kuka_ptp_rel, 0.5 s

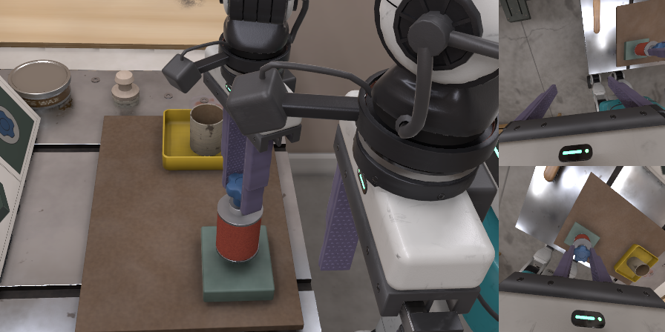R joints 106 18 -84 97 -74 99 -122, 405 -28 161, 0 0 -100, 40 -92 0, 36. L joints -13 138 43 102 140 -96 40, 357 259 304, 0 0 -100, 0 -100 0, 128. Torso joints 330. Base. Camera 478 494 685, -11 -73 -68, -99 9 7

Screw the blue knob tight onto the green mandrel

R: PTP_REL {A1 4.49, A2 0.11, A3 -5.43, A4 -0.11, A5 3.59, A6 -4.10, A7 53.70}
R: GRIP(26.5)
L: PTP_REL {A1 -0.02, A2 0.06, A3 0.02, A4 -0.15, A5 0.04, A6 -0.08, A7 -0.06}
